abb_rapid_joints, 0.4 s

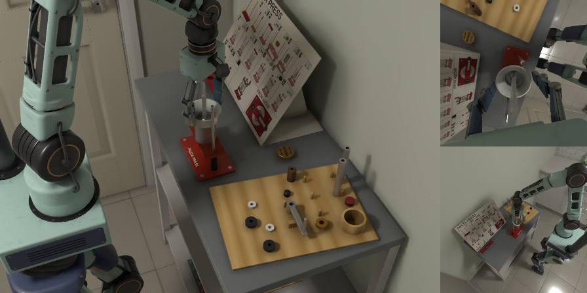R joints -24 13 -2 117 1 49 81, 404 151 173, 0 0 -100, -87 -50 0, 94. Torso joints 400. Base. Camera 82 -848 1089, 24 66 -71, 94 -35 -1
MoveAbsJ [-24.1,13.5,-2.3,117.4,0.7,49.3,81.4], vmax, fine, tool0;
g_MoveTo 93.9;
Set_torso [399.6];
Set_base [0.0,0.0,0.0];

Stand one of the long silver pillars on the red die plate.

MoveAbsJ [-23.5,10.2,-2.7,114.0,0.6,56.0,81.1], vmax, fine, tool0;
g_MoveTo 53.9;
Set_base [-0.1,0.0,0.0];
